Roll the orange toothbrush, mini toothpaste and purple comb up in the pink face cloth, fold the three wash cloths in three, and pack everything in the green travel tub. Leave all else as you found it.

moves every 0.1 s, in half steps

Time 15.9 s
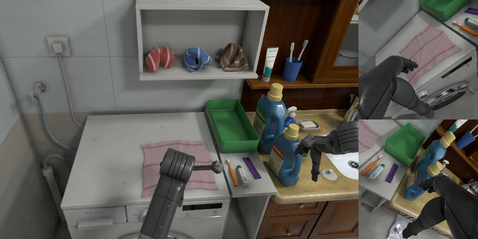C536 R608650406500600500494500600096t515488623i521606624m504606625r487607622l472604602e689608387 L506661388500600500506500400096t515512623i521394624m504394625r487393622l472396602e486662308

R501498498 L501498498
E510508
E535527
R504498498 L504496498 E568552
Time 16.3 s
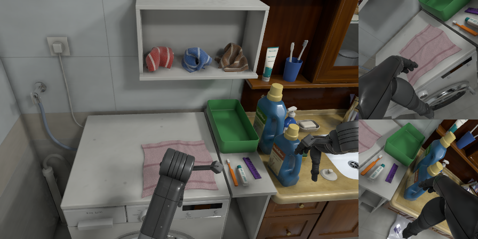C536 R608650406500600500494500600096t515488623i521606624m504606625r487607622l472604602e689608387 L506661388500600500506500400096t515512623i521394624m504394625r487393622l472396602e486662308

E599576
E618590
E619592
E603579
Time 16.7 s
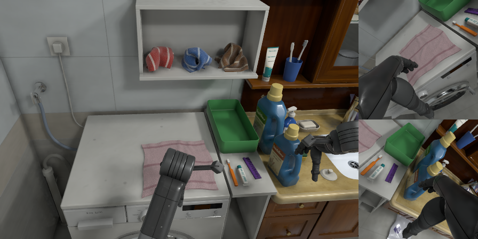C536 R608650406500600500494500600096t515488623i521606624m504606625r487607622l472604602e689608387 L506661388500600500506500400096t515512623i521394624m504394625r487393622l472396602e486662308

E571555
hold
R501498498
hold
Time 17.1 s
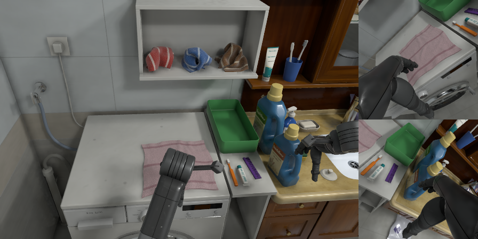C536 R608650406500600500494500600096t515488623i521606624m504606625r487607622l472604602e689608387 L506661388500600500506500400096t515512623i521394624m504394625r487393622l472396602e486662308

hold
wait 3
R503492497 L502492498
R503478495e497488497 L501478496e502488500
R503462495502500502500e498474492 L503462495502500502500e502472498
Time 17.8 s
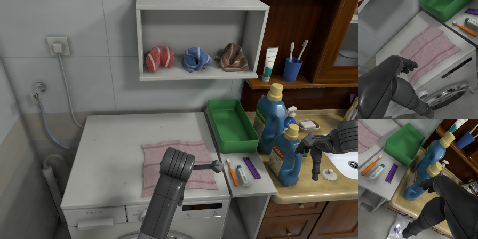C536 R608648406500600500494500600096t515488623i521606624m504606625r487607622l472604602e689607387 L506659388500600500506500400096t515512623i521394624m504394625r487393622l472396602e486661308

R503448493e497462488 L503448495e501454494
R503446495e495460487 L503444495e500442492
R502444498e495456487 L502442500e500438490
R502452500e495456487 L502452500e499442488
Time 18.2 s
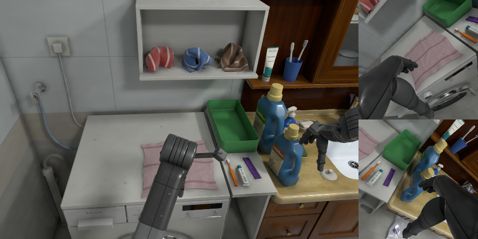C536 R608637405500600501494499600096t515488623i521606624m504606625r487607622l472604602e689599384 L506648388500600501506501400096t515512623i521394624m504394625r487393622l472396602e486649307

R502460502e497460488 L502460500e500452490
R502464502e498464490 L502462500e500456492
R502464502e496464493 L502460502e500456492
R502458500500500500500e496460491 L502456502e500448490
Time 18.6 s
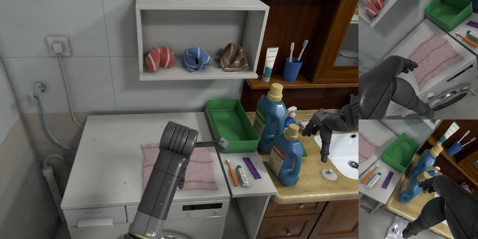C536 R608629405500600501494499600096t515488623i521606624m504606625r487607622l472604602e689590382 L506640388500600501506501400096t515512623i521394624m504394625r487393622l472396602e486638305

R502460500e496462493 L502458500e500450490
R502462500e496464493 L502460500e500454492
R502466502e497466495 L502466502e501460496
R502478502e498472498 L502478502e502476500
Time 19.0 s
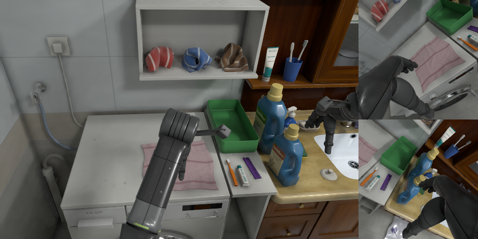C536 R608621406500600500494500600096t515488623i521606624m504606625r487607622l472604602e689583380 L506632388500600501506501400096t515512623i521394624m504394625r487393622l472396602e486627303

L502492502498500498500e503494503
R504500501498500500500
L502498502500500500500
R502496500500500500500
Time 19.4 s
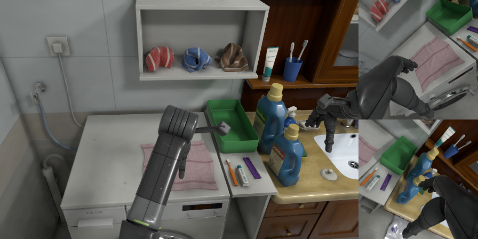C536 R608620406500600499494501600096t515488623i521606624m504606625r487607622l472604602e689581380 L506631388500600500506500400096t515512623i521394624m504394625r487393622l472396602e486626303

hold
B500501500
B502507500
B506516500
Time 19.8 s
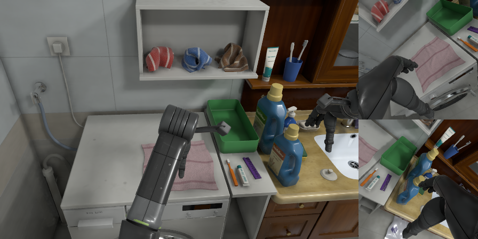C536 R607620406500600500494500600096t515488623i521606624m504606625r487607622l472604602e688581381 L506631388500600500506500400096t515512623i521394624m504394625r487393622l472396602e485626303

B510526500
B513535500
B516543500
B518549500
